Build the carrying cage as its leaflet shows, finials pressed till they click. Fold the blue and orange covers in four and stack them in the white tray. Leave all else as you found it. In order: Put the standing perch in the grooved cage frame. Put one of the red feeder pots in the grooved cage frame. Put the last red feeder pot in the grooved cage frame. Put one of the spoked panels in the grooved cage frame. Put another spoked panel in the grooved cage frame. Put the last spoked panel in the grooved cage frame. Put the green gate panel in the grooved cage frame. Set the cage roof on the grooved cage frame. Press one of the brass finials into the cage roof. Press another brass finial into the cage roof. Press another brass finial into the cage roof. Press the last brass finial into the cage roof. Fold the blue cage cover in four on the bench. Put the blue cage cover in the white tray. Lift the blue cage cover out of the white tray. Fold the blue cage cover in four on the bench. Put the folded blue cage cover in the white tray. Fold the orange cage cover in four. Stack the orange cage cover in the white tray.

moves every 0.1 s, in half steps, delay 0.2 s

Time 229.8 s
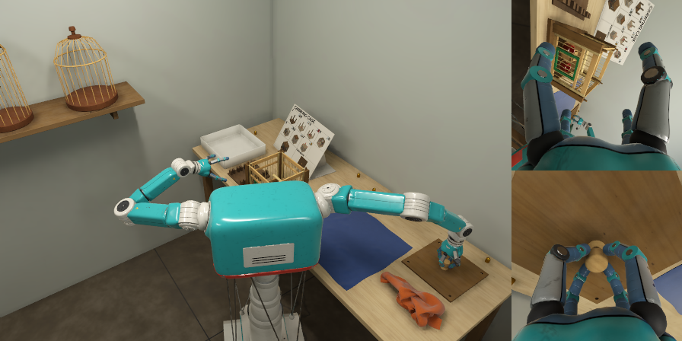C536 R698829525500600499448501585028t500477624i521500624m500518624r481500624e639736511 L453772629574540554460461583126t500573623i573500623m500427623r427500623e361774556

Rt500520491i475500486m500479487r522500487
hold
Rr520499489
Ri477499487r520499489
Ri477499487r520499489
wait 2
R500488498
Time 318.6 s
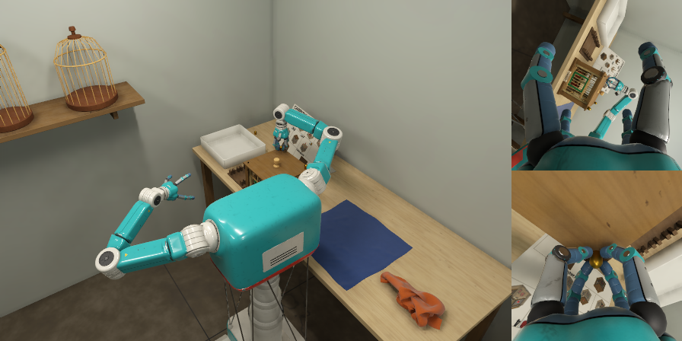C536 R530785688500600500446500584021t500482622i517500622m500516622r483500622e586744645 L412772594541540582427461556126t500573623i573500623m500427623r427500623e364774486

hold
hold
R502488498t500496500i503500500m500504500r496500500 L493504490496504506500t500492500i492500500m500508500r508500500
R502474498 L483510479491510511500t500487500i488500500m500512500r512500500
R504460498500502502500 L474518466487514517500t500488500i488500500m500511500
R508456501500504502500 L470522460483518521500t500491500i489500500m500510499r510500499
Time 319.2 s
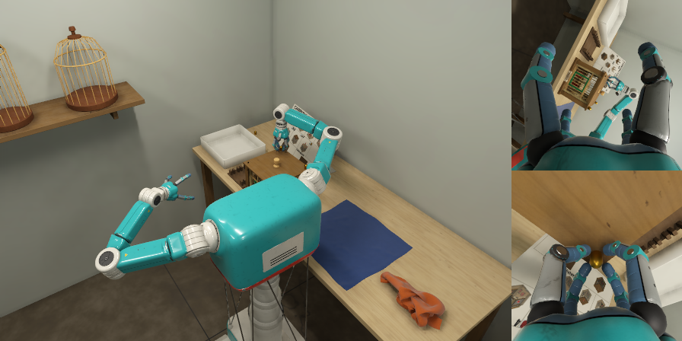C536 R530784688500600500446500584030t500478623i522500623m500521623r478500623e586744645 L411773592542543580429461558123t500568623i568500624m500432624r432500624e364773484

R516460503500508500500 L469526456483518523500t500494500i489500500m500511500r510500500
R522468505500512500500 L467526458483518523500t500495500i489500500m500511500r511500500
R524482506500516500500 L465526458481520523500t500495500i489500500m500512500r511500500
R526492508500516500500 L467524458481520523500t500494500i489500500m500511500r511500500
R525496510500516500500 L467526456480518525500t500493500i488500500m500511500r511500500
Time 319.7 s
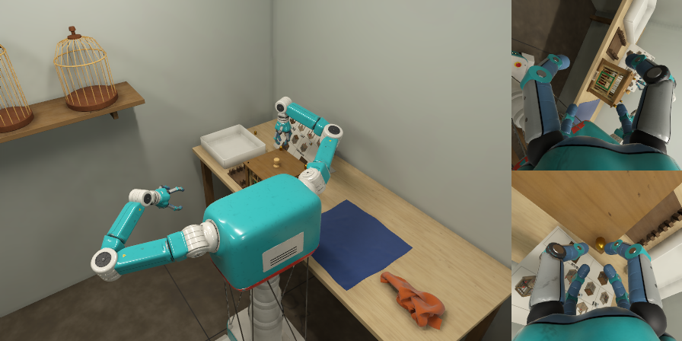C536 R533774689500600500452500588034t500476623i523500623m500524623r476500623e587740644 L402781581543562565448459575092t500555623i551500623m500449623r448500624e364766478

R526496508500518500500 L467526456480518525500t500492500i495500500m500505500r510500500
R526498508500518500500 L467526458481520523500t500492500i495500500m500505500r505500500
R526498508500516500500 L469526458483520523500t500492500i496500500m500504500r504500500
R526498508500516500500 L469530454483518523500t500499499i496500499m500504499r504500499
R526496508500516500500 L471536448481518523500t500494499i487500497m500513497r513500497
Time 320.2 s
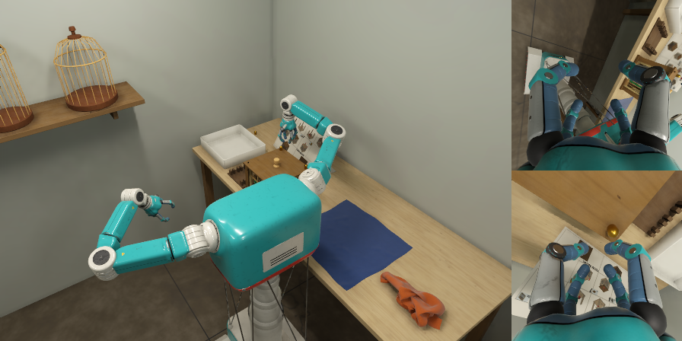C536 R540774692500600500467500594034t500476623i523500623m500524623r476500623e590740643 L393789570538581545471464589070t500544623i540500623m500460623r461500624e364760475

R526496508500516500500 L476544436481518523500t500499500i498500500m500502500r502500500
R524498508500516500500 L482552429483518523500t500491499i491500498m500509498r509500498
R524498508500516500500 L487558423485518521500t500498500i505500501m500495501r494500501
R526498508502516500500 L489558423485516519500i505500501
R526498508502516500500 L489558423485516519500t500501501
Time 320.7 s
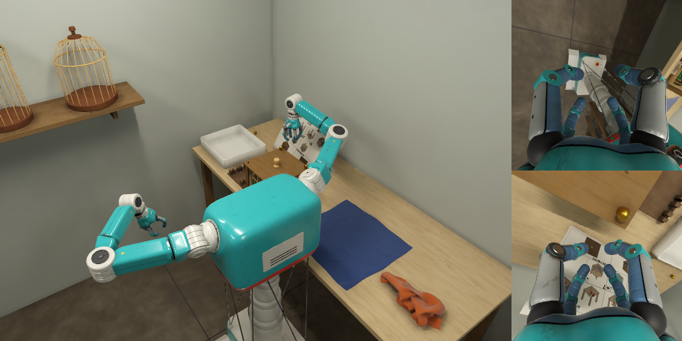C536 R546774694500600500481500598034t500476623i523500623m500524623r476500623e592740641 L386802553525593525493476597054t500536623i530500622m500469622r470500622e367753466

R526498508500516500500 L489560423485516521500
R526498508500516500500 L489560423485516519500
R524498508500516500500 L489558423485516519500
R522496505500514500500 L490550431485514517500
R520496505500514500500 L492542443487512515500
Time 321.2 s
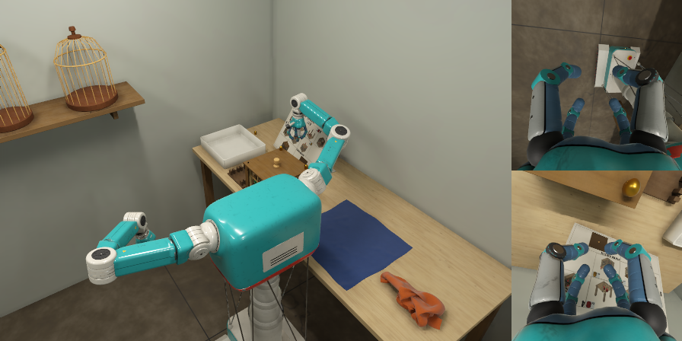C536 R553774697500600500496500600034t500476623i523500623m500524623r476500623e595740640 L383819532511599509511489599060t500537623i536500623m500464623r463500623e373742458

R514498505500510500500 L493532455491508511500
R510498503500506502500 L496522468496506508500
L499510484
L500502494498502502500
hold
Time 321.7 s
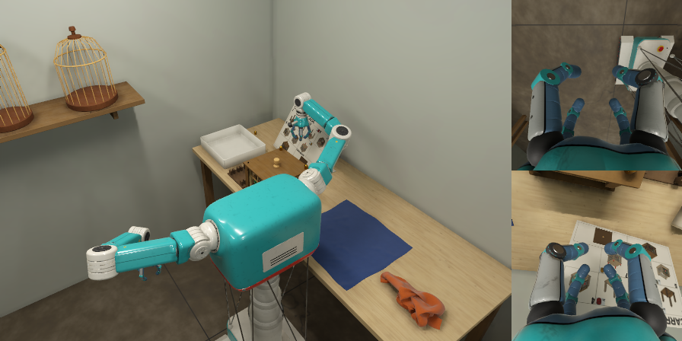C536 R557774698499600500506500600034t500476623i523500623m500524623r476500623e596739639 L381829520500600500520500598060t500537623i536500623m500464623r463500623e374738457

hold
L500496500
R500488500e498494502 L500488500e500494498
R500474500e498488504 L500476500e500484498
R500460498e498480504 L500462500e500472496
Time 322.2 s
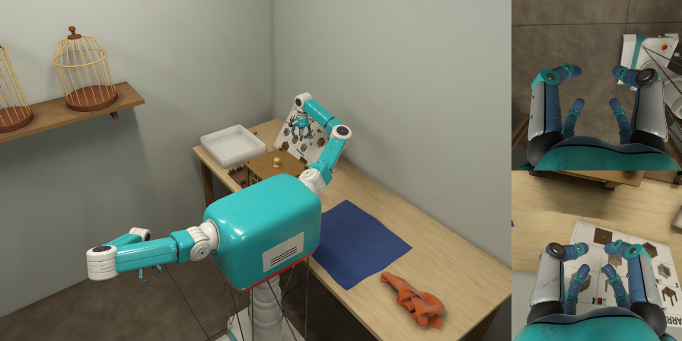C536 R557774698499600500506500600034t500476623i523500623m500524623r476500623e595739639 L381829519500600500521500598060t500537623i536500623m500464623r463500623e374738457

R502452498e496474504 L500452498e502458496
R502444498e492472505 L500444498e504448496
R500452500e494472504 L502452498e502460496
R500460500e496472502 L502460500e500468496
R500464498e498474502 L500464500e500472496
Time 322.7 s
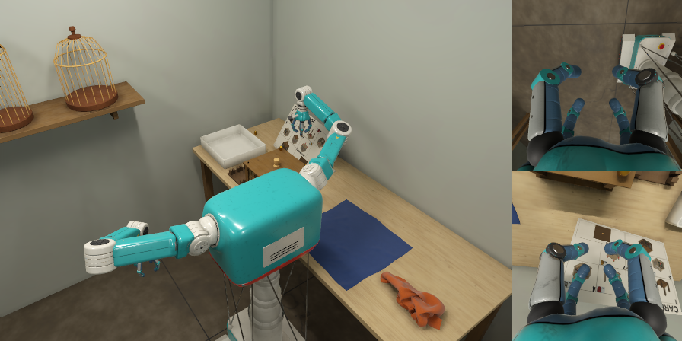C536 R557762698499600500506500600034t500476623i523500623m500524623r476500623e594732640 L380817519500600500521500598060t500537623i536500623m500464623r463500623e375727456

R500466498e498476502 L500466500e500476496
R502468500e498478502 L500468498e500476496
R502468500e498478502 L500468498e500474496
R500468498e498476502 L500468498e498474498
R500464498e498474502 L500464498e498472496
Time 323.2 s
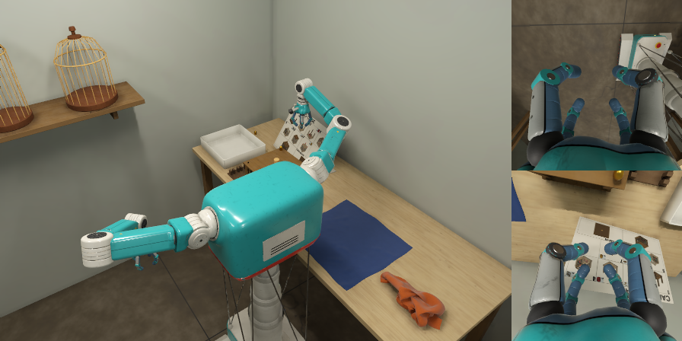C536 R557754698499600500506500600034t500476623i523500623m500524623r476500623e593725641 L381808519500600500521500598060t500537623i536500623m500464623r463500623e375720455

R500458498e496472504 L500458500e500466496
R500462500e494476504 L502462500e500470498
R500474500e496486504 L502474498e498484496
R500490500500500498500e498496502 Le496498496
hold
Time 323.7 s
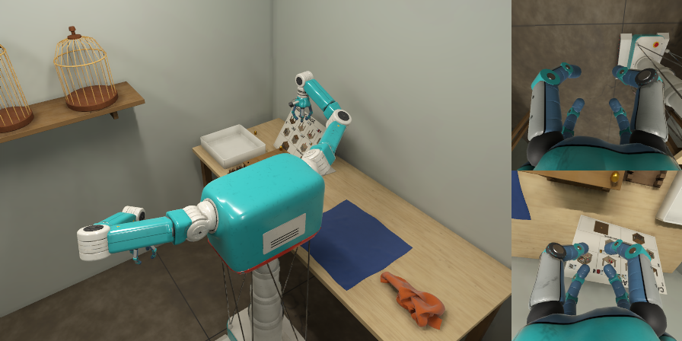C536 R557745698499600500506500600034t500476623i523500623m500524623r476500623e592719642 L381799519500600500521500598060t500537623i536500623m500464623r463500623e374713455

hold
R502496498
hold
L500496500 B501500500
B505500500
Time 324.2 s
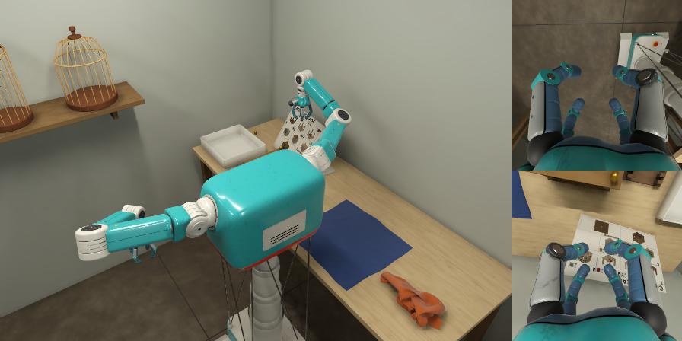C536 R557744698500600500506500600034t500476623i523500623m500524623r476500623e592719642 L381799519500600500521500598060t500537623i536500623m500464623r463500623e374713454

B512500500
B520500500
B528500500
B535500500
B542500500
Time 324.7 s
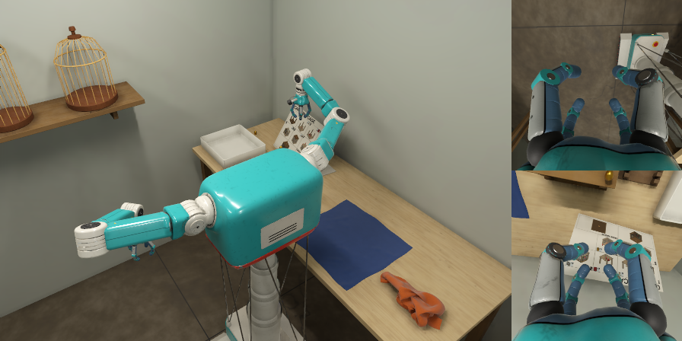C536 R553744703500600500506500600034t500476623i523500623m500524623r476500623e587719649 L377799525500600500521500598060t500537623i536500623m500464623r463500623e370713462

B549500500
B555500500
B559500501
B564500501
B568500501
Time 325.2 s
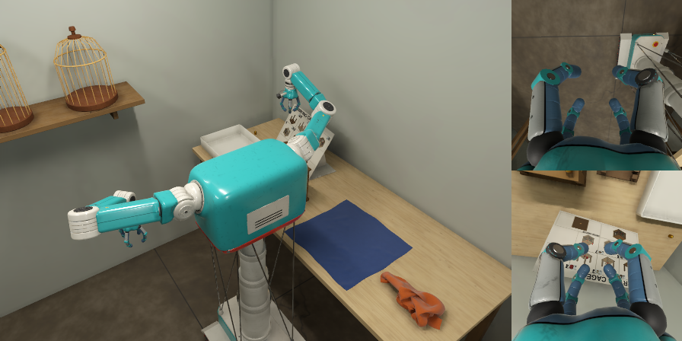C536 R539744725500600500506500600034t500476623i523500623m500524623r476500623e573719671 L363799546500600500521500598060t500537623i536500623m500464623r463500623e355713484

B570500501
B572500501
B573500501
B572500501
B571500501
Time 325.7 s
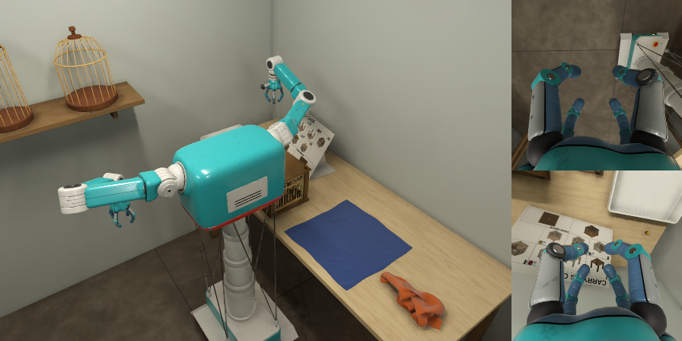C536 R519744756500600500506500600034t500476623i523500623m500524623r476500623e552719703 L343799577500600500521500598060t500537623i536500623m500464623r463500623e334713515

B569500501
B567501501
B563501501
B558501500
B552501498
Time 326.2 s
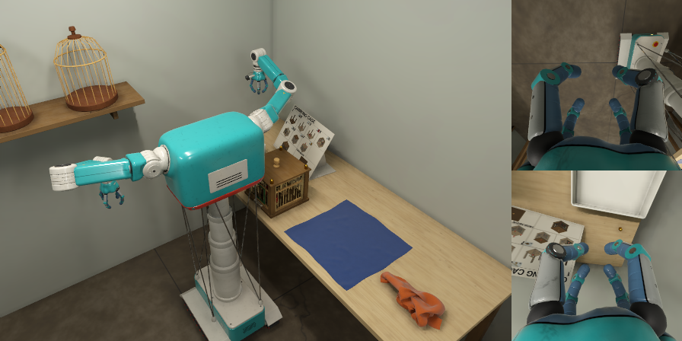C536 R497744787500600500505500600034t500476623i523500623m500524623r476500623e531719734 L322799608500600500520500598060t500537623i536500623m500464623r463500623e315713545

B547501498
B540500498
B533500498
B526500498
B518500498
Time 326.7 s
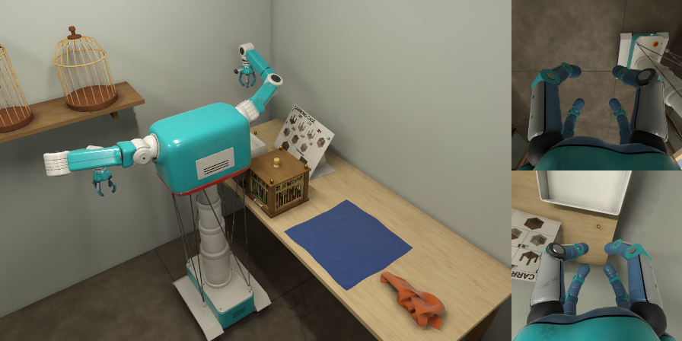C536 R483744809500600500505500600034t500476623i523500623m500524623r476500623e518719753 L308799628500600499520501598060t500537623i536500623m500464623r463500623e302713564

B509500498
hold
hold
hold
hold
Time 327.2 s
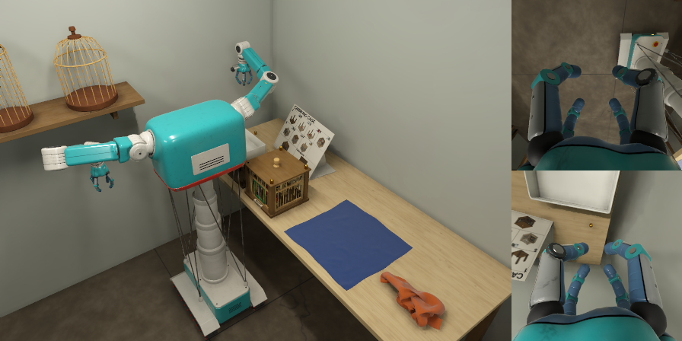C536 R480744813500600500506500600034t500476623i523500623m500524623r476500623e516719757 L305799634500600500520500598060t500537623i536500623m500464623r463500623e298713569

hold
hold
hold
R506520500500502500500e510502495
R512546503500504500500e525502486
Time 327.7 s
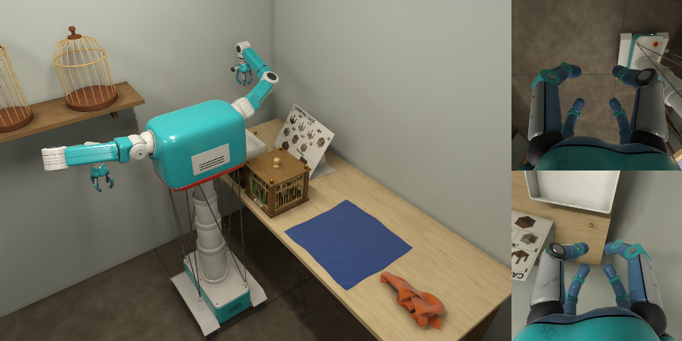C536 R480744813500600500506500600034t500476623i523500623m500524623r476500623e516719757 L305799634500600500520500598060t500537623i536500623m500464623r463500623e299713569

R520572503500506500500e531502484
R524588504500508500500e531514482
R524596504500508500500
R524598504500508500500
R524596506500508500500
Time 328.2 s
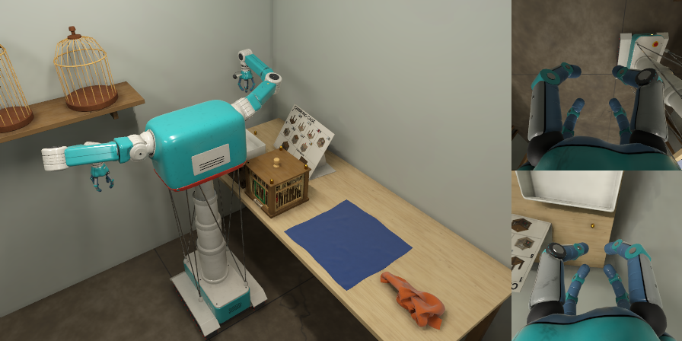C536 R485761814500600500511500599034t500476623i523500623m500524623r476500623e523722753 L305799634500600500520500598060t500537623i536500623m500464623r463500623e299713569

R524596506500508500500
R524598506500508500500
R522598505502508500500
R520598505502506500500
R518598505
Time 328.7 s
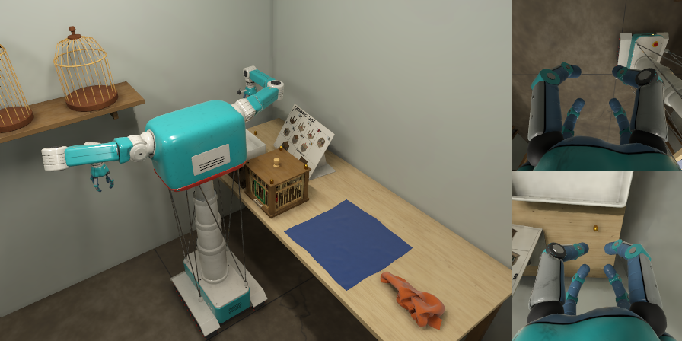C536 R491788815500600500518500598034t500476623i523500623m500524623r476500623e525733751 L305799634500600500520500598060t500537623i536500623m500464623r463500623e299713569

R516598505500502500500
R514598505
R510586505
R508572504
R508554503
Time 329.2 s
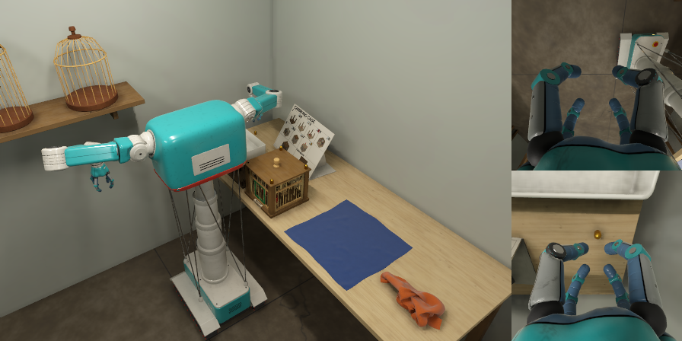C536 R495815816500600500520500598034t500476623i523500623m500524623r476500623e521745751 L305799634500600500520500598060t500537623i536500623m500464623r463500623e299713569

R506538502
R504518500
R500504500
hold
hold
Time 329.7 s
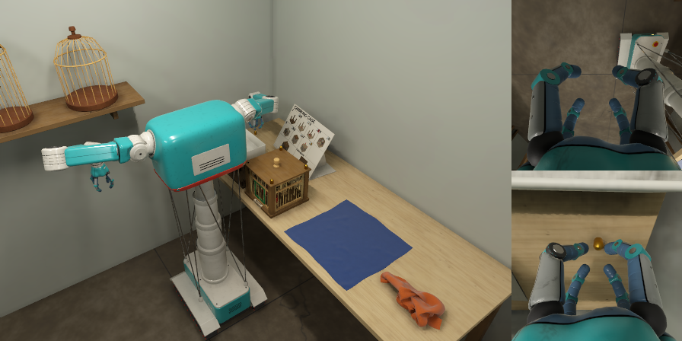C536 R496827817500600500520500598034t500476623i523500623m500524623r476500623e517750751 L305799634500600500520500598060t500537623i536500623m500464623r463500623e299713569

hold
hold
hold
R500496500
hold
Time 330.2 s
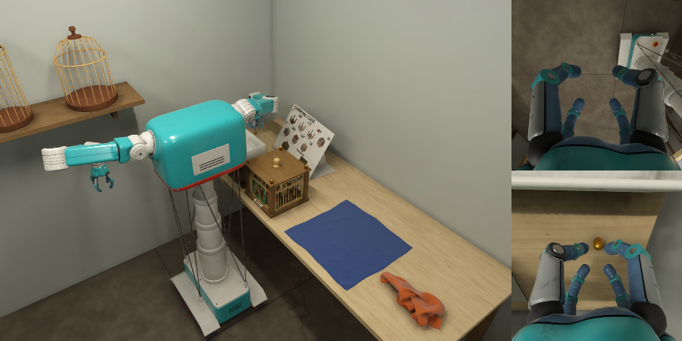C536 R496826817500600500520500598034t500476623i523500623m500524623r476500623e517750752 L305799634500600500520500598060t500537623i536500623m500464623r463500623e299713569

hold
R498498500
hold
hold
R500502500
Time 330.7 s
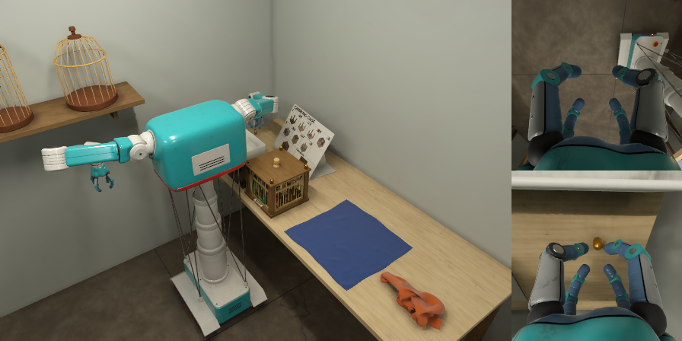C536 R496826817500600500520500598034t500476623i523500623m500524623r476500623e517750752 L305799634500600500520500598060t500537623i536500623m500464623r463500623e299713569

R500506500
R500508498
R498508498
R498510498
R498510500
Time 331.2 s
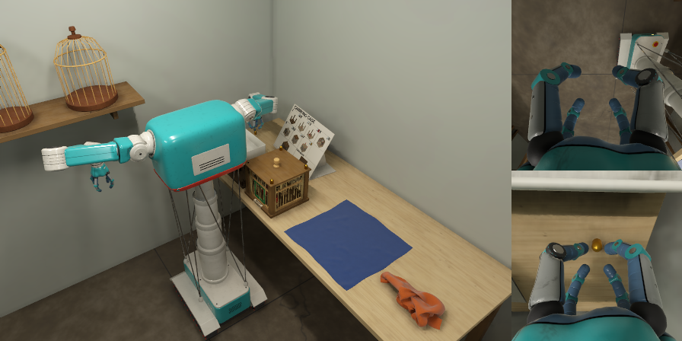C536 R496828817500600500520500598034t500476623i523500623m500524623r476500623e516752752 L305799634500600500520500598060t500537623i536500623m500464623r463500623e299713569

R500508500
R500508500500500502500
R500510498
R500510498
R500510500
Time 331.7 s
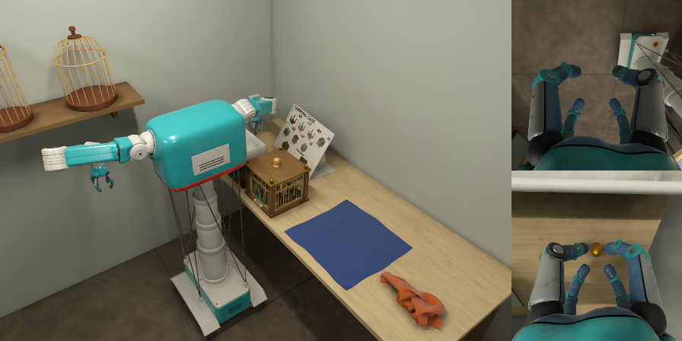C536 R495831817500600500520500598034t500476623i523500623m500524623r476500623e514753752 L305799634500600500520500598060t500537623i536500623m500464623r463500623e299713569

R500508500
R500508500
R500508498
R500508498
R500506500
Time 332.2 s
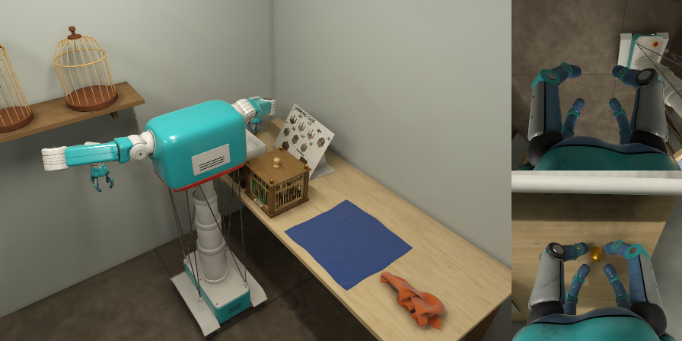C536 R495834817499600500520500598034t500476623i523500623m500524623r476500623e513755752 L305799634500600500520500598060t500537623i536500623m500464623r463500623e299713569

R500504500
hold
hold
hold
Rt500504500i495500500m500496500r504500500
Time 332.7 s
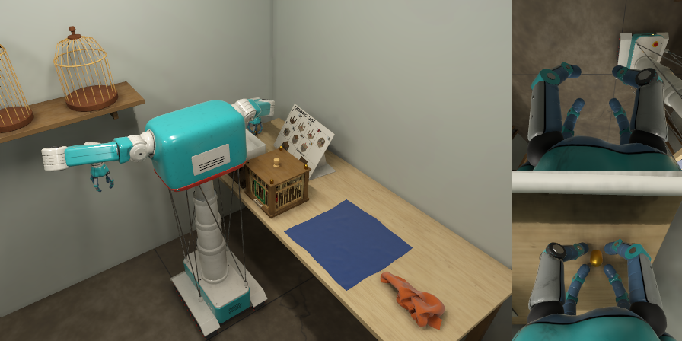C536 R495836817500600500520500598034t500476623i523500623m500524623r476500623e512756752 L305799634500600500520500598060t500537623i536500623m500464623r463500623e299713569

hold
Rt500504500i495500500r504500500
Rt500504500i495500500m500496500r505500500
Rt500504500i495500500m500496500
Rt500504500i495500500m500496500r505500500
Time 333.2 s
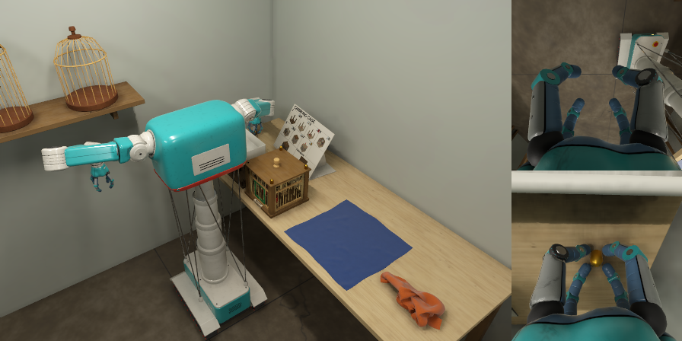C536 R495836817500600500520500598027t500480623i519500623m500520623r480500623e512756752 L305799634500600500520500598060t500537623i536500623m500464623r463500623e299713569

Rt500504500i495500500m500496500r505500500
Rt500504500i495500500m500496500r505500500
Rt500504500m500496500r503500500
Rt500499500i500500499m500495500r500500499
Rt500504498i492500496m500494497r508500496
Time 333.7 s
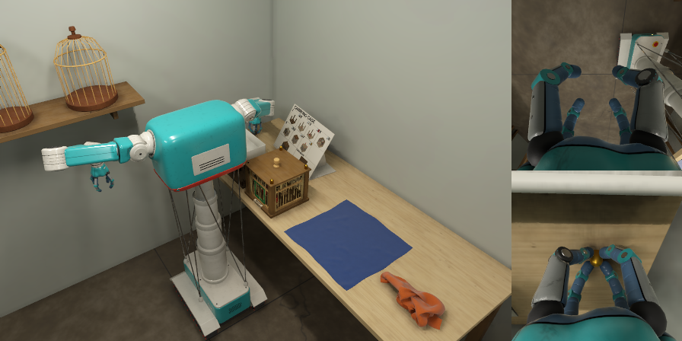C536 R495836817500600500520500598016t500486623i514500624m500515623r485500624e512756752 L305799634500600500520500598060t500537623i536500623m500464623r463500623e299713569

Rt500512493i480500488m500483490r520500489
Rt500520488i471500480m500474482r529500481
Rt500521486i469500477m500472479r531500478
hold
hold
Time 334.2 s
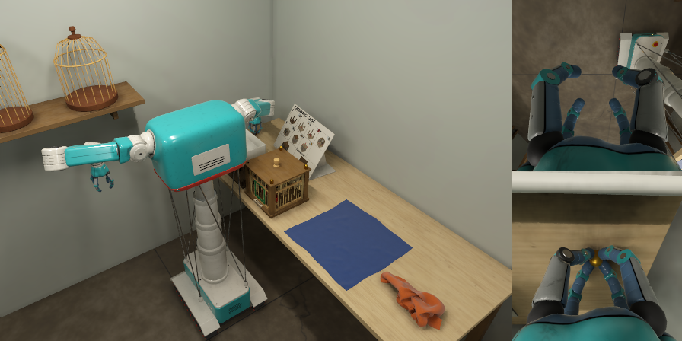C536 R495836817500600500520500598012t500487622i511500623m500513622r486500623e512756752 L305799634500600500520500598060t500537623i536500623m500464623r463500623e299713569

R500474498t500520487m500473480
R500448498i471500478
R502420498
R498404498
R490396493500496498500
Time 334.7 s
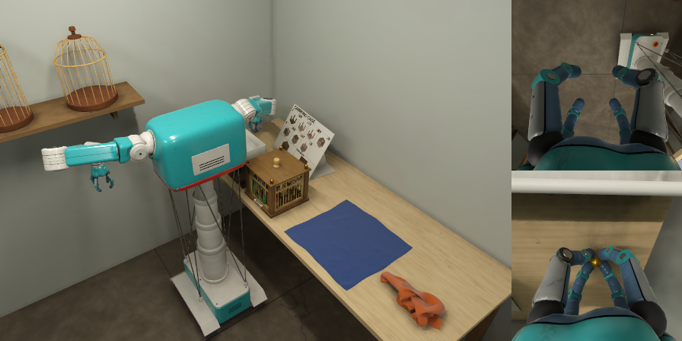C536 R495827817499600500520500598011t500488622i511500623m500512622r486500623e517751752 L305799634500600500520500598060t500537623i536500623m500464623r463500623e299713569

R477402485498492498500
R458416473498486500500
R438430466500482500500e512464501
R426440459500478500500
R423446457498478500500
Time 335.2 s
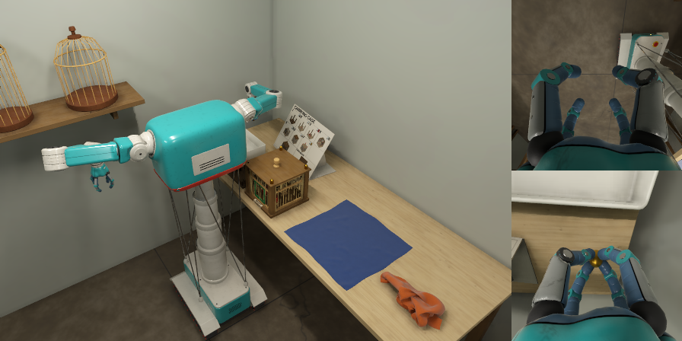C536 R488805814500600500513500599011t500488622i511500623m500512622r486500623e523739751 L305799634500600500520500598060t500537623i536500623m500464623r463500623e299713569

R421448457498478500500
R423450457500478500500
R423448457500476500500
R423448457500476500500
R421448457498476500500
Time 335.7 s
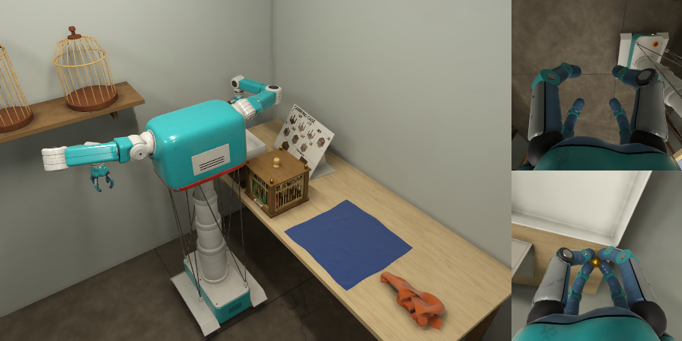C536 R467791802501600500492500600011t500488622i511500623m500512622r486500623e520736754 L305799634500600500520500598060t500537623i536500623m500464623r463500623e299713569

R421448457498478500500
R423448457500478502500
R423448457500478502500
R423448457500476500500e446478523
R423450457500476500500e444462523
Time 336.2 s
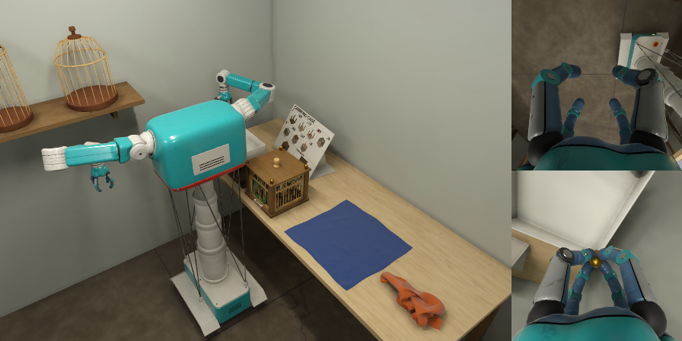C536 R446777791500600500471500596011t500488622i511500623m500512622r486500623e508735760 L305799634500600500520500598060t500537623i536500623m500464623r463500623e299713569

R432454462500480500500e449456519
R444460468500484500500e457464513
R457470475500488500500e463472510
R469478482498490502500e474476506
R485486491e486484503
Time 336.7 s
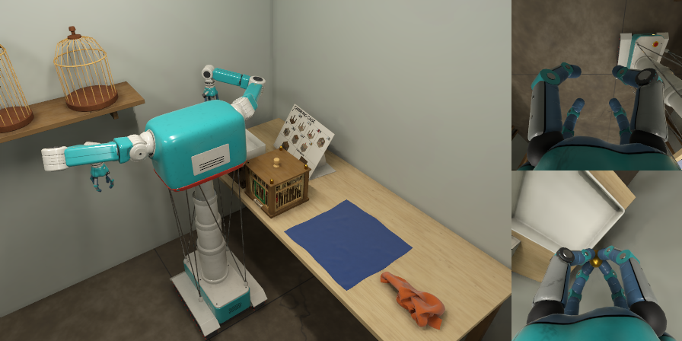C536 R428766781501600500454500589011t500488622i511500623m500512622r486500623e496725764 L305799634500600500520500598060t500537623i536500623m500464623r463500623e299713569

R496494496e500494500
Ri471499479m499473480r530499478e500500500
hold
hold
Ri471499479m499473479r530499478 B497500500
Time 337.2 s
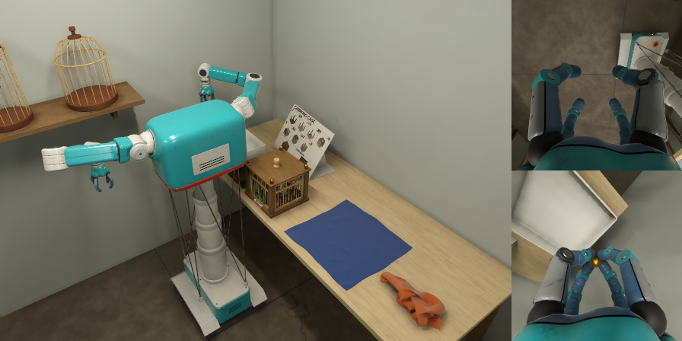C536 R425764779500600499451501587011t500488622i511500623m500512622r486500623e494723764 L305799634500600500520500598060t500537623i536500623m500464623r463500623e299713569

Ri471499479m499473479r530499478 B491500500
R502496496502500500500i471499479m499473480r530499478 B484500500
R504494494i471499479m499473480r530499478 B477500500
Ri471499479m499473480r530499478 B470500500
Ri471499479m499473480r530499478 B463501499
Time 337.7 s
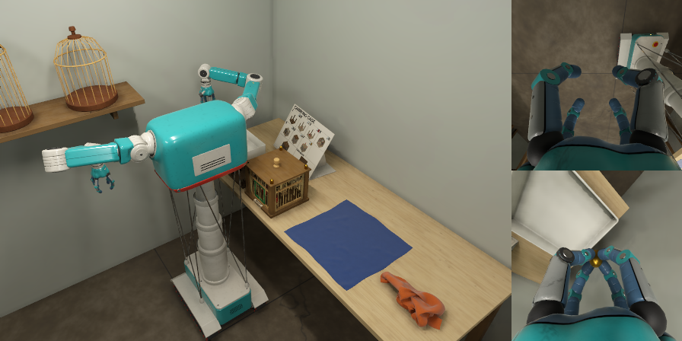C536 R427764776500600500450500587011t500487622i511500623m500512622r486500623e497723759 L308799629500600500520500598060t500537623i536500623m500464623r463500623e303713562

Ri471499479m499473480r530499478 B457501500
Ri471499479m499473480r530499478 B452501501
Ri471498479m499473480r530499478 B446501502
Ri471498479m499473480r530498478 B441501504
Ri471498479m499473480r530498478 B437500506
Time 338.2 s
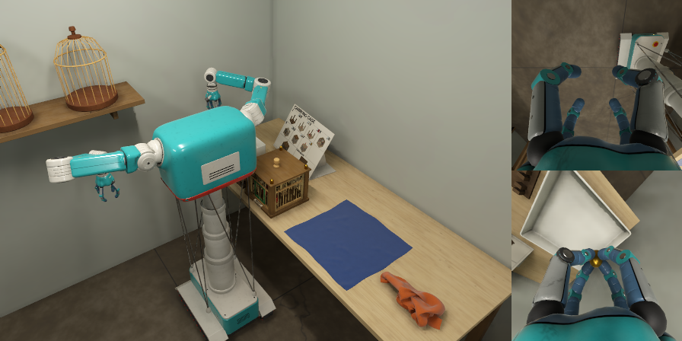C536 R439764757500600500450500587011t500488622i511500623m500512622r486500623e511723739 L320799610500600500519500598060t500537623i536500623m500464623r463500623e316713543

Ri471498479m498473480r530498478 B434500507
Ri471498479m498473480r530498478 B431500506
Ri471498479m498473480r530498478 B429500506
Ri471498479m498473480r530498478 B427500507
Ri471498479m498473480r530498478 B427500507
